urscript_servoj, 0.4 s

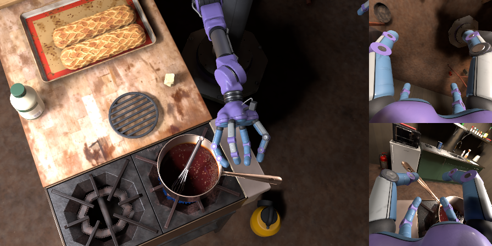R joints 31 -9 79 0 -36 126, 905 -177 184, 98 2 -18, -6 -90 -43, 87, tips 0 -53 179, 53 0 179, 0 53 179, -53 0 179. L joints -6 132 121 147 -76 136, 444 406 242, 0 0 -100, 0 -100 0, 195, tips 0 110 179, 110 0 179, 0 -110 179, -110 0 179. Camera 1261 -425 1494, -35 6 -93, 10 99 2
servoj([0.5468, -0.1601, 1.3872, -0.0055, -0.6302, 2.2077]) # right
rq_move(141) # right
set_thumb([0.000, -0.053, 0.179]) # right
set_index([0.053, 0.000, 0.179]) # right
set_middle([0.000, 0.053, 0.179]) # right
set_ring([-0.053, 0.000, 0.179]) # right
servoj([-0.1044, 2.3085, 2.1035, 2.5622, -1.3290, 2.3736]) # left
rq_move(0) # left
set_thumb([0.000, 0.110, 0.179]) # left
set_index([0.110, 0.000, 0.179]) # left
set_middle([0.000, -0.110, 0.179]) # left
set_ring([-0.110, 0.000, 0.179]) # left

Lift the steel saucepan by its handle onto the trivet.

servoj([0.5515, -0.1598, 1.3795, -0.0075, -0.6271, 2.2073]) # right
rq_move(147) # right
set_thumb([0.000, -0.050, 0.179]) # right
set_index([0.049, 0.000, 0.179]) # right
set_middle([0.000, 0.049, 0.179]) # right
set_ring([-0.049, 0.000, 0.179]) # right
